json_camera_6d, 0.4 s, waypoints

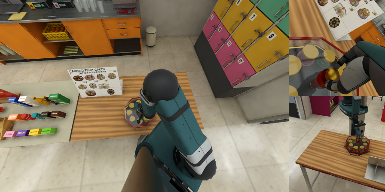R -49 117 824, 0 41 91, -61 -72 32, 19, tips 15 23 125, 15 70 126, 6 45 70. Base. Head 40 66. Camera 927, 0 -41 -91
{"arm": {"position": [-0.049, 0.117, 0.824], "rotation": [-0.791, 0.557, -0.251, -0.611, -0.722, 0.323], "gripper": 0.019, "thumb": [0.015, 0.023, 0.125], "index": [0.015, 0.070, 0.126], "middle": [0.006, 0.045, 0.070]}, "base": [0.000, 0.000, 0.000], "head": [0.699, 1.150]}

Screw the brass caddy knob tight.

{"arm": {"position": [-0.049, 0.116, 0.823], "rotation": [-0.784, 0.566, -0.255, -0.620, -0.719, 0.313], "gripper": 0.011, "thumb": [-0.004, 0.029, 0.124], "index": [0.033, 0.064, 0.126], "middle": [0.006, 0.045, 0.070]}, "base": [0.000, 0.000, -0.001], "head": [0.689, 1.148]}
